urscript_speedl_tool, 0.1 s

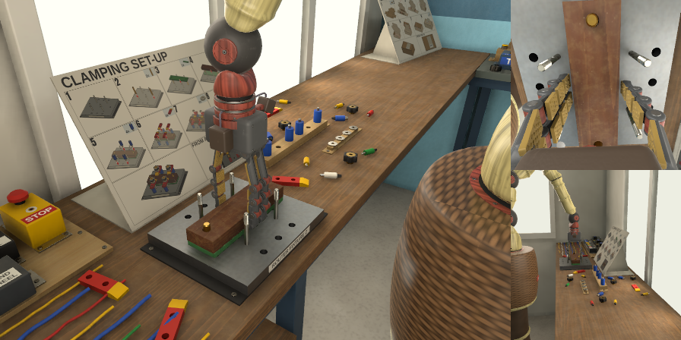R -33 403 596, 0 100 1, -81 0 58, 68. Base. Camera 460, 0 49 87, 100 1 0

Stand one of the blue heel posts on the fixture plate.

speedl(in_tool([-0.003, 0.002, -0.075, 0.00, 0.00, 0.00]), a=5)
rq_move(123)
set_base([0.000, 0.000, 0.00])
